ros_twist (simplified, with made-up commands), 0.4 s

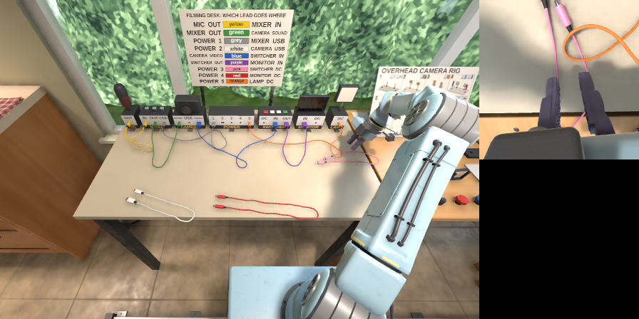R 602 -264 885, -5 33 -94, 99 13 0, 21. Base. Head 0 49. Camera 18 185 1469, 66 0 -75, 0 -100 0

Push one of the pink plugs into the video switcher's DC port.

twist: {linear: {x: 0.006, y: 0.040, z: -0.017}, angular: {x: 0.00, y: 0.00, z: 0.24}}
gripper: {position: 0.021}
cmd_vel: {linear: {x: 0.000, y: 0.000}, angular: {z: 0.000}}
head: {pan: 0.00, tilt: 0.00}
